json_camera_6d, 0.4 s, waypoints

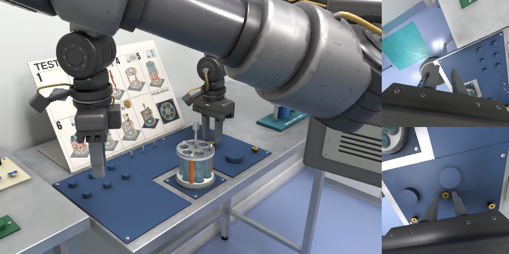R 60 29 1081, -1 91 42, -74 -29 61, 32. L -167 70 678, -1 91 41, -14 -41 90, 29. Base. Camera 492, 1 -91 -42
{"right": {"position": [0.060, 0.029, 1.081], "rotation": [-0.670, 0.302, -0.678, -0.742, -0.285, 0.606], "gripper": 0.032}, "left": {"position": [-0.167, 0.070, 0.678], "rotation": [-0.990, 0.048, -0.129, -0.137, -0.412, 0.901], "gripper": 0.029}, "base": [0.000, 0.000, 0.000]}

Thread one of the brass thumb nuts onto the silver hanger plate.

{"right": {"position": [0.059, 0.043, 1.086], "rotation": [-0.670, 0.297, -0.681, -0.742, -0.290, 0.604], "gripper": 0.032}, "left": {"position": [-0.167, 0.070, 0.678], "rotation": [-0.990, 0.048, -0.129, -0.137, -0.412, 0.901], "gripper": 0.029}, "base": [0.000, 0.000, 0.000]}
